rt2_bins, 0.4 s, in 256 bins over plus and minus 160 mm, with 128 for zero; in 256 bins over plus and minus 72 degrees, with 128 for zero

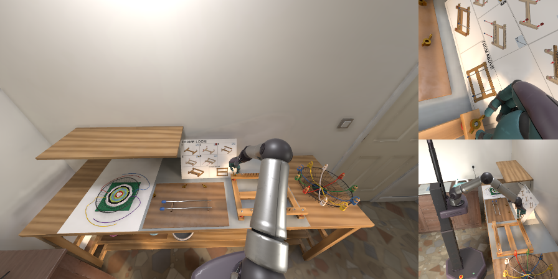R 641 -166 106, -15 -11 -98, 82 54 -19, 13, tips 15 28 124, 15 67 125, 7 44 75, -10 40 66, -21 39 60. Base. Camera 28 136 889, 78 -15 -60, -19 -98 0

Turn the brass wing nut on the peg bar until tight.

0 128 126 112 128 128 108 222 128 128 128 128 128 128 128 128 128 128 128 128 128 128 128 128 128 128
